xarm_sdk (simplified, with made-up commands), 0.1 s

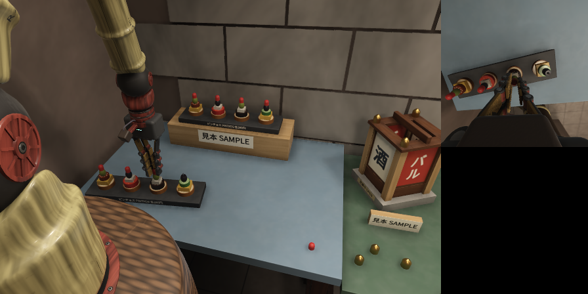R 521 189 102, 1 0 -100, 1 -100 0, 12. Base. Camera -76 -282 685, 75 32 -58, 36 -93 -5
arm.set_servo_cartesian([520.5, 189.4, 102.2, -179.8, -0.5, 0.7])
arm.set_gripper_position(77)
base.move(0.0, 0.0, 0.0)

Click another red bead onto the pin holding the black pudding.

arm.set_servo_cartesian([519.3, 188.9, 86.7, -179.9, -0.4, 0.7])
arm.set_gripper_position(46)
base.move(-0.1, -0.1, 0.0)
